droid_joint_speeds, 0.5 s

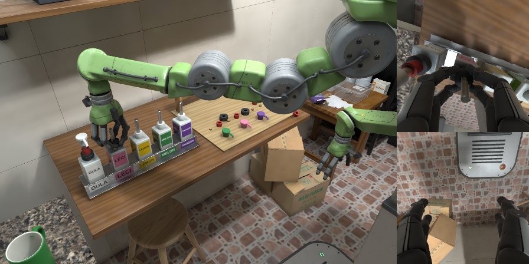R joints -3 -51 48 72 156 82 70, 251 -187 713, 0 0 -100, 0 100 0, 126, tips 18 -74 147, 18 74 147, -18 74 147, -18 -74 147. L joints 46 51 32 14 138 121 -154, 507 635 1046, 0 0 -100, 38 -92 0, 10, tips 21 12 144, 18 -14 144, -18 -8 144, -18 11 144. Torso joints 795. Base. Camera -244 773 1584, 70 -41 -58, -53 -85 -3

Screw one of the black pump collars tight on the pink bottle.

[0.00, 0.00, 0.00, 0.00, 0.00, 0.00, 0.00, 0.00, 0.000, 0.000, 0.000, 0.000, 0.000, 0.000, 0.000, 0.000, 0.000, 0.000, 0.000, 0.000, 0.00, 0.01, -0.01, -0.01, 0.00, 0.00, -0.01, 0.89, 0.006, 0.036, 0.017, -0.002, -0.057, 0.029, -0.002, -0.040, 0.022, 0.000, 0.052, 0.027, 0.000, 0.000, 0.000, 0.000]
